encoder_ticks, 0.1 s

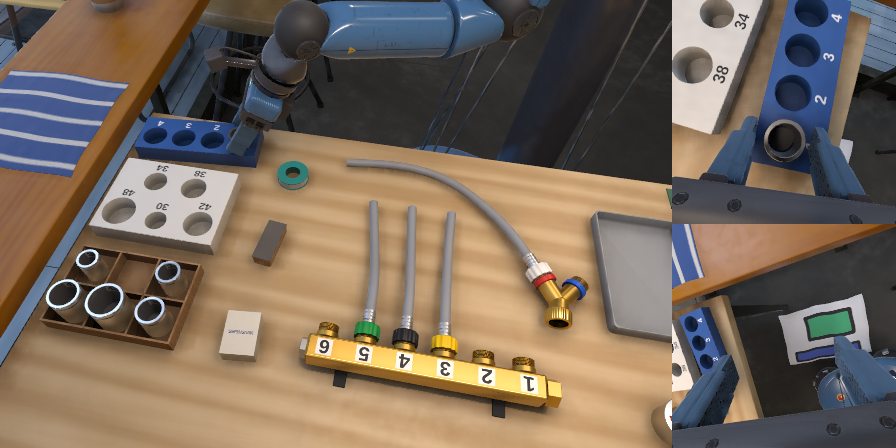R joints -28 33 89 0 -103 -136, 598 62 221, 28 15 -95, -24 -95 -22, 94. L joints 18 7 93 11 -71 159, 572 336 51, 50 -2 -86, -3 -100 0, 52. Torso joints 768. Camera 415 912 610, -1 -58 -82, -100 -1 1
1727,2422,3058,2049,872,501,94,2254,2126,3107,2168,1236,3862,52,768

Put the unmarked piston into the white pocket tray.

1727,2422,3058,2049,872,501,94,2253,2125,3108,2167,1235,3863,26,768
